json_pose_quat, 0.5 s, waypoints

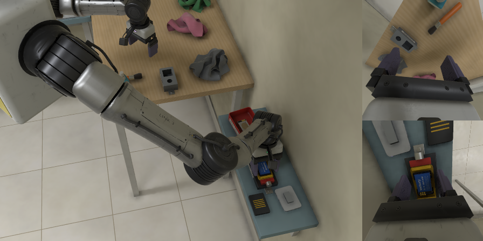R 419 -555 46, -21 -27 -94, -81 59 1, 60. L 477 47 187, 0 0 -100, 0 100 0, 94. Base. Camera -227 -784 1133, 45 41 -79, 66 -75 -2
{"right": {"position": [0.419, -0.555, 0.046], "rotation": [0.154, 0.446, -0.879, 0.073], "gripper": 0.060}, "left": {"position": [0.477, 0.047, 0.187], "rotation": [0.000, 0.000, -1.000, 0.000], "gripper": 0.094}, "base": [0.000, 0.000, 0.000]}

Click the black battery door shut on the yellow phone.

{"right": {"position": [0.383, -0.575, 0.071], "rotation": [0.104, 0.450, -0.886, 0.048]}}
